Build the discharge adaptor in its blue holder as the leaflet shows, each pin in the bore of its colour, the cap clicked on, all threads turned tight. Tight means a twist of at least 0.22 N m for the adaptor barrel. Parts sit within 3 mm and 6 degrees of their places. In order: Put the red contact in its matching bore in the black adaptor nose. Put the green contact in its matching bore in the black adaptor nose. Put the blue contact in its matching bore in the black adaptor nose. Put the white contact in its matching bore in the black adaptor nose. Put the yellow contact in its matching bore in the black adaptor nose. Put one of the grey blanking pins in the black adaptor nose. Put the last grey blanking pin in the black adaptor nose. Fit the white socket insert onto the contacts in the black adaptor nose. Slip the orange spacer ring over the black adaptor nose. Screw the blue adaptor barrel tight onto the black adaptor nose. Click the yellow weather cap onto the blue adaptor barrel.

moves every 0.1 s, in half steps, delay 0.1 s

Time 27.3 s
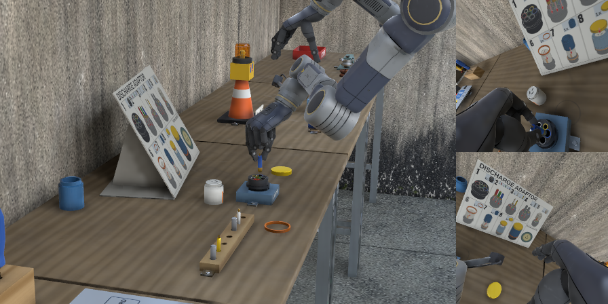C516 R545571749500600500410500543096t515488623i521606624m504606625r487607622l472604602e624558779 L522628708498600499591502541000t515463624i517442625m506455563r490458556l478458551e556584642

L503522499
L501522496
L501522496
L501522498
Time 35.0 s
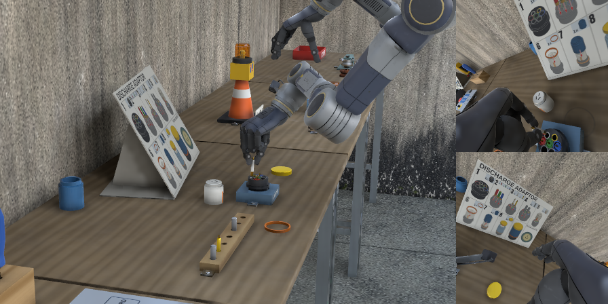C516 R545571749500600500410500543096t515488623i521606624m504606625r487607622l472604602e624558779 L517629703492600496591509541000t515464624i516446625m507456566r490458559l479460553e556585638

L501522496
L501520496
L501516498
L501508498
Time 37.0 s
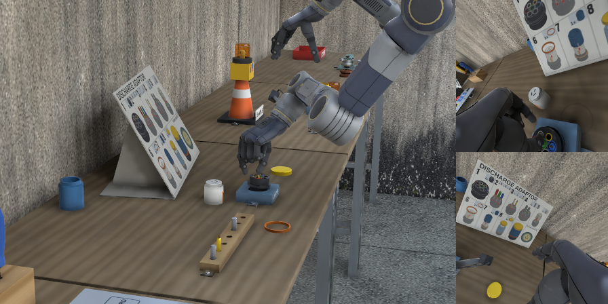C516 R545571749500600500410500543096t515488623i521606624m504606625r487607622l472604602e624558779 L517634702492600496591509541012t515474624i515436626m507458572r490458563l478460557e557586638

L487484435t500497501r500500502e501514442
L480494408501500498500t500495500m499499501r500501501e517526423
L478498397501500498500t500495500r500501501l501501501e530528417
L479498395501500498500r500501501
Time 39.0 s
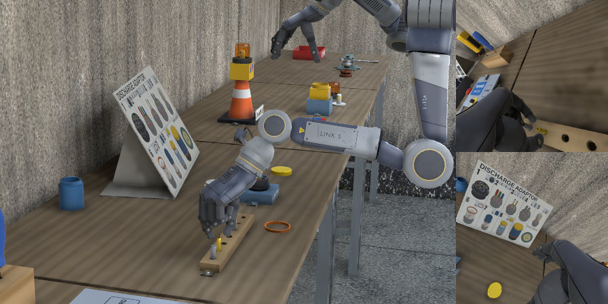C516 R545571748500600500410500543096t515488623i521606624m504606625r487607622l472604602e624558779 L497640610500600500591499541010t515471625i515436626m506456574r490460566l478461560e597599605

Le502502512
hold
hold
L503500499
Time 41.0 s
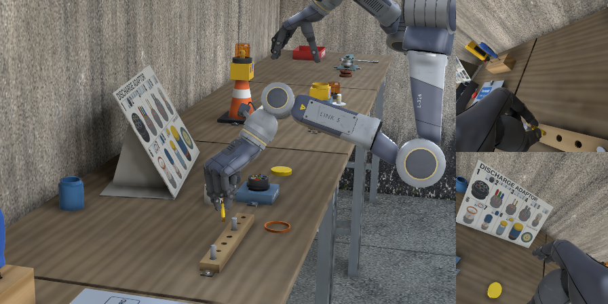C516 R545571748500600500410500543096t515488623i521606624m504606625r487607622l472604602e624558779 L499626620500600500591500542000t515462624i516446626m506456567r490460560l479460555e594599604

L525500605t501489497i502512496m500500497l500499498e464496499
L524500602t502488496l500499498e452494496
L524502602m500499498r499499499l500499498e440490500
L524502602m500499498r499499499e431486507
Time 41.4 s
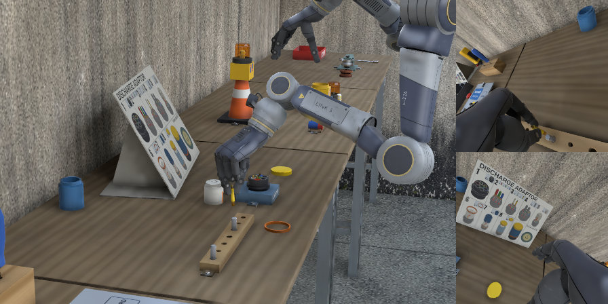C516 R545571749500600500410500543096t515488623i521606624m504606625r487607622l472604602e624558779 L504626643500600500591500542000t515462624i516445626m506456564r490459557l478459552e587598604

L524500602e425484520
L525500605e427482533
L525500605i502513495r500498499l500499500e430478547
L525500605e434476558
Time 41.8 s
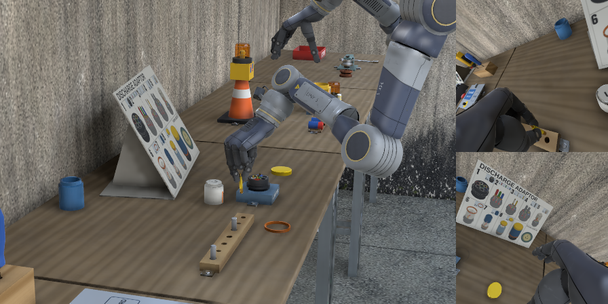C516 R545571749500600500410500543096t515488623i521606624m504606625r487607622l472604602e624558779 L509626666500600499591500542000t515462624i516445626m506455563r490458556l478459551e572595608

L527500605e443476568
L528500603e453474576
L526500603e461470582
L523498599e471468583
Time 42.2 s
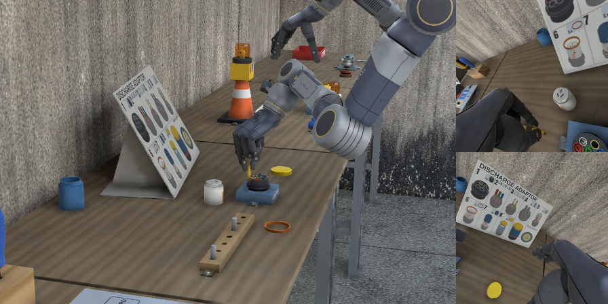C516 R545571749500600500410500543096t515488623i521606624m504606625r487607622l472604602e624558779 L515627689500600499591500542000t515462624i516446626m506455563r490457556l478458551e559590623

L521498583e482472572
L518498559e492478553
L510498534
Lt502490497i502510496
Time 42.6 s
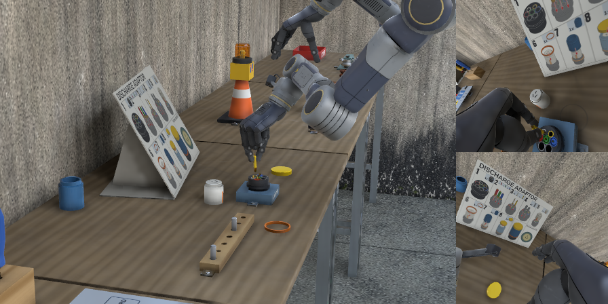C516 R545571749500600500410500543096t515488623i521606624m504606625r487607622l472604602e624558779 L518627706500600499591500542000t515462624i516446626m506455563r490457556l478458551e554583639

L501500498t501493498i501507497
Lt501494499i501506498m500501502r500501502l501501501
Lm500501503l501501502
L501502496501500503500r500501502
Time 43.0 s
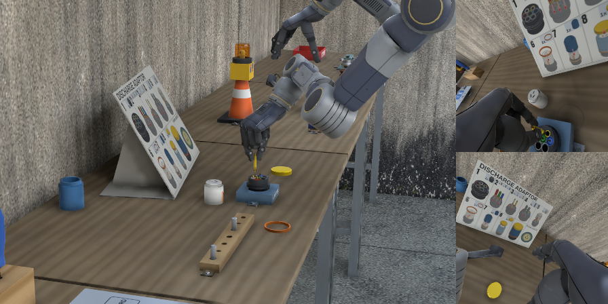C516 R545571749500600500410500543096t515488623i521606624m504606625r487607622l472604602e624558779 L519627707500600500591500542000t515463625i516445626m506455564r490457557l478459552e554583641

L503506497502500505500m500500502r500501502
L501512496502500507500
L502518494
L501520496
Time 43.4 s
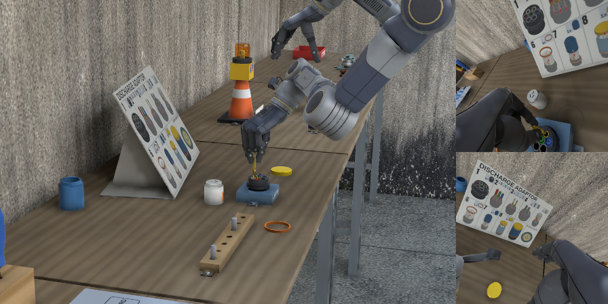C516 R545571749500600500410500543096t515488623i521606624m504606625r487607622l472604602e624558779 L518629707496600500591503542000t515463625i516445626m506456566r490458559l479459553e555584640

L501520498
L501520498
L501518498
L501512496
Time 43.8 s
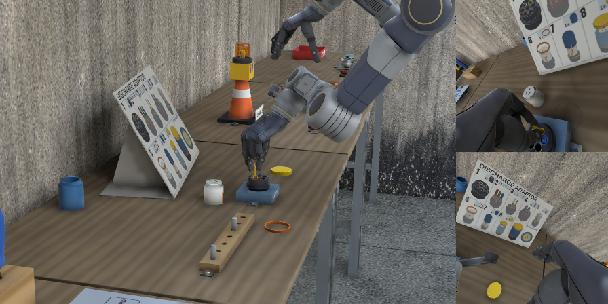C516 R545571749500600500410500543096t515488623i521606624m504606625r487607622l472604602e624558779 L519634707496600500591503542000t515463625i516445626m506456566r490458559l479459553e557585640

L501506496
hold
hold
Lt501495499i501505499l500500501
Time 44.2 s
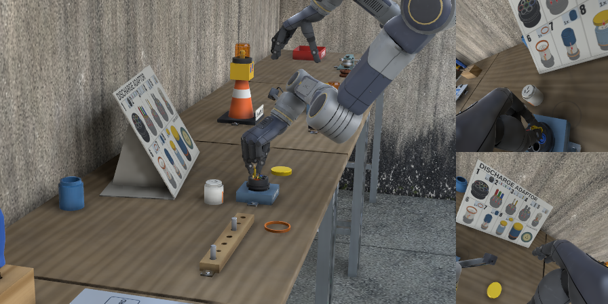C516 R545571749500600500410500543096t515488623i521606624m504606625r487607622l472604602e624558779 L519635707496600500591503542000t515463625i516445626m506456566r490458559l479459553e557585640

Lt500498500i500502500l500500501
Lt500501500i500499500l500500499
Lt500502500i500498500l500500499
Lt500504499i500497499
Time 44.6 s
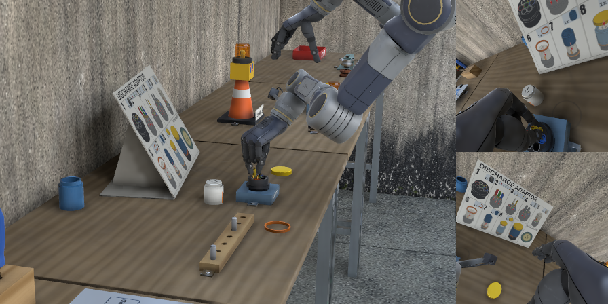C516 R545571749500600500410500543096t515488623i521606624m504606625r487607622l472604602e624558779 L519635707496600500591503542000t515463625i516444626m506456566r490459559l478459553e557585640

Lt500505500i499496500
Lt500509499i499492499m500501503r500500502l501501502
Lt500509500m500502504r500501505l501501504
Lt500509500m500501504l500500503
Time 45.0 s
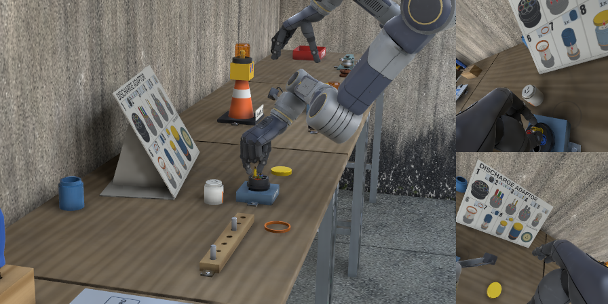C516 R545571749500600500410500543096t515488623i521606624m504606625r487607622l472604602e624558779 L518635707496600500591503542006t515468624i515438626m506456568r490459560l478460554e557585640

Li500499500m500501503r500501503l500500503
L501498496t499506500m500500502r500500502
L500484494m500500502r500500502
L500472485t499503501l500500501
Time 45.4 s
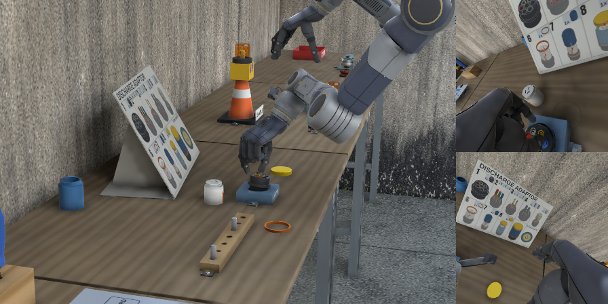C516 R545571749500600500410500543096t515488623i521606624m504606625r487607622l472604602e624558779 L518634706496600500591503542012t515474624i515435625m507458572r490460565l478460558e557585640

L492476454500500500500t500498501m500499502
L486488421t500495500e505520433
L482496405l500501501
L481500400499500497500t500497500
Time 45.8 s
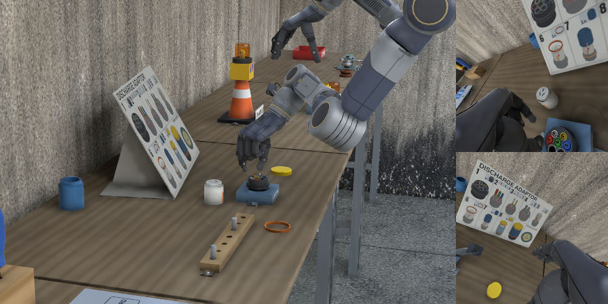C516 R545571749500600500410500543096t515488623i521606624m504606625r487607622l472604602e624558779 L516630695497600500591503541012t515473624i515436625m507457574r490460566l478460558e557588631

L481500400
L481498400l501500501e549524431
L481500400500500500500e554520440
L481500400
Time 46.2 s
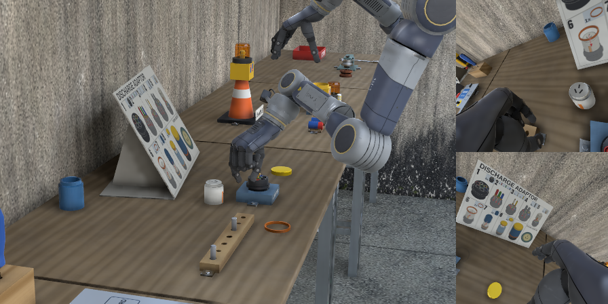C516 R545571749500600500410500543096t515488623i521606624m504606625r487607622l472604602e624558779 L512630673498600500591502541010t515471625i515436625m507457574r490460566l479461560e567594614

L481500400499500497500
L481500400
L482500398e569512489
L484506405e564510502
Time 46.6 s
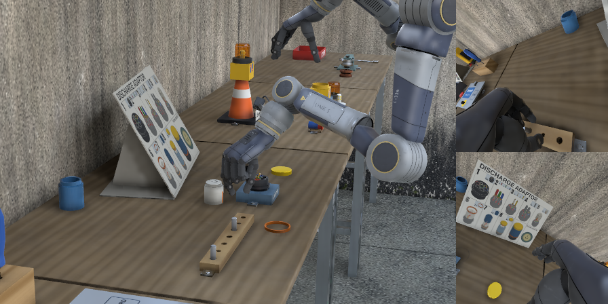C516 R545571749500600500410500543096t515488623i521606624m504606625r487607622l472604602e624558779 L507631651500600501591500541010t515471625i515436625m507457574r490460566l479461560e583598606

L488530433e555510518
L495554464e543508528
L500552485e527504524
L502536494e513500516
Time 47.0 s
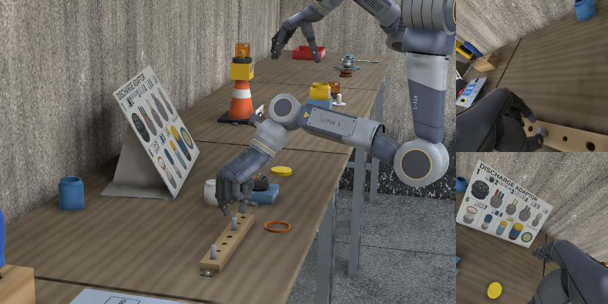C516 R545571749500600500410500543096t515488623i521606624m504606625r487607622l472604602e624558779 L505639639500600500591500541010t515471625i515436625m507457574r490460566l479461560e596600609

L503518499e504500506
Le499500502
L503500497
hold
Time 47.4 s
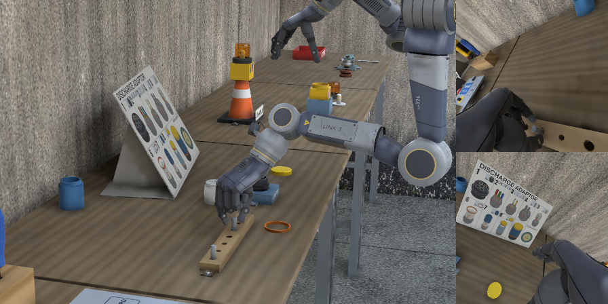C516 R545571749500600500410500543096t515488623i521606624m504606625r487607622l472604602e624558779 L505642639500600500591500541010t515471625i515436625m507457574r490460566l479461560e599601612

hold
Lt500495500i500504500
L505500498t500494500
Li500505500
Lt500495500i500505500
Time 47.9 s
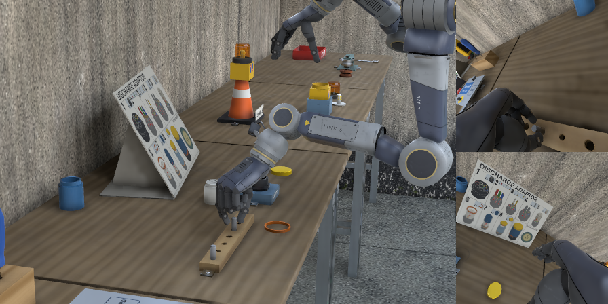C516 R545571749500600500410500543096t515488623i521606624m504606625r487607622l472604602e624558779 L505642639500600500591500541005t515467625i515438625m507457574r490460566l479461560e600601613

Lt500495500i501505500
Lt500498500i500502500
Lt501495498i501505498r500500499l500500499
L503498499t501491496i501509496m500500497r500500497l500500497
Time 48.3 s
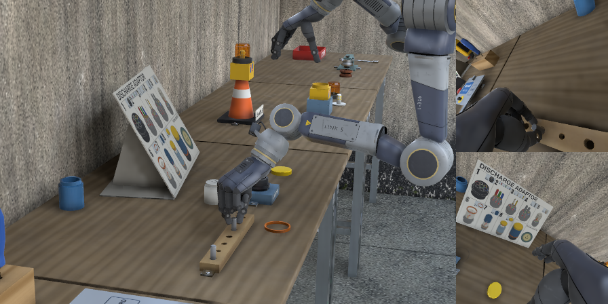C516 R545571749500600500410500543096t515488623i521606624m504606625r487607622l472604602e624558779 L505642639499600500591500541000t515464625i516441626m507457574r490460566l479461560e600601613

L503482499t501488496i502511496
L503462499m500500497r500500497l501500497
L504434501m500500497r500500497l501499497
L506420511501500498500m500500497
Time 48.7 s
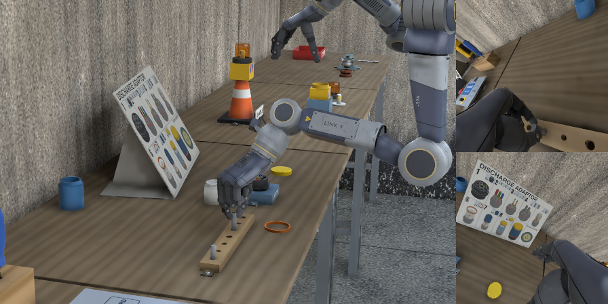C516 R545571749500600500410500543096t515488623i521606624m504606625r487607622l472604602e624558779 L505638639499600500591500541000t515463624i516442625m507456571r490460563l479461557e598601611

L516442547m500500497r500500497l500500498
L527474584m500500497r500500497l500500498
L531494601
L532500603m500500497r500499497l500499498e420482518
